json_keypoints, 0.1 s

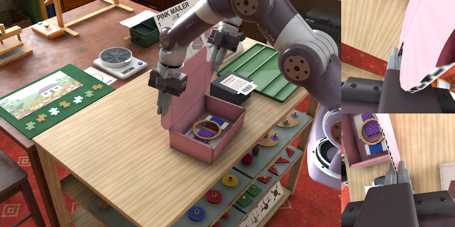R 544 -164 959, 6 55 -84, 99 -13 -1, 6. L 548 157 987, 8 16 -98, -99 -9 -10, 3. Base. Camera 64 900 1689, 41 -66 -63, -85 -52 0
{"right": {"points": [537.0, -229.0, 1059.6, 531.4, -161.9, 959.4, 557.2, -165.4, 959.0]}, "left": {"points": [538.2, 137.7, 1105.2, 537.0, 155.8, 986.1, 559.4, 157.9, 988.3]}, "base": [0.0, 0.0, 0.000]}

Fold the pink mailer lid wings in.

{"right": {"points": [481.3, -214.4, 1056.0, 508.4, -150.5, 957.6, 526.3, -159.3, 958.8]}, "left": {"points": [513.8, 135.0, 1104.2, 513.3, 147.9, 984.5, 531.3, 156.1, 987.0]}}
